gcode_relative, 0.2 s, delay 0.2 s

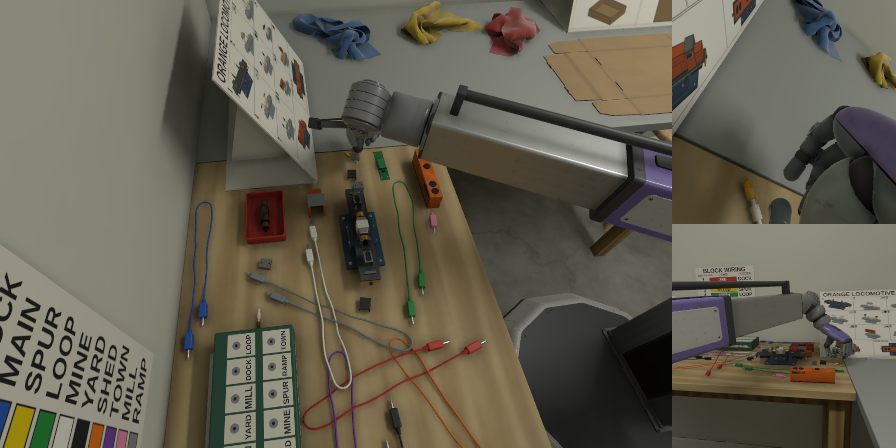R 671 -459 25, -1 1 -100, -24 -97 0, 4, tips 18 31 104, 18 64 105, 7 36 87, -8 32 78, -18 32 70. Base. Camera 804 128 625, -8 -55 -83, -99 14 0

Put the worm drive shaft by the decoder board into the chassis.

G91 G1 X-0.8 Y0.2 Z0.5 A-0.2 B-0.2 C22.8 S3.7
